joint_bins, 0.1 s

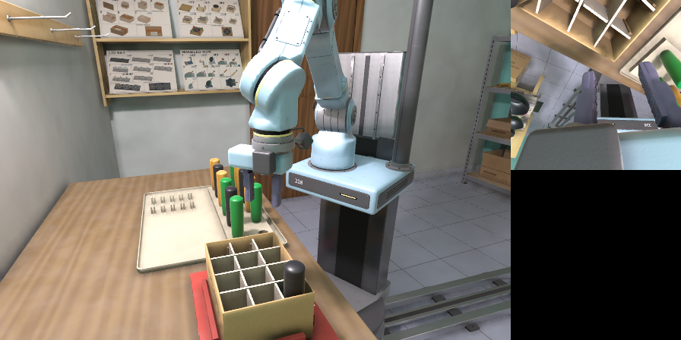R joints -16 41 7 80 -24 69 -9, 614 209 196, 0 1 -100, 26 -97 -1, 41. Torso joints 515. Camera 996 536 427, -68 -66 -33, -69 72 -2

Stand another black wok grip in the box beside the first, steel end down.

134 121 128 142 131 119 126 146 128
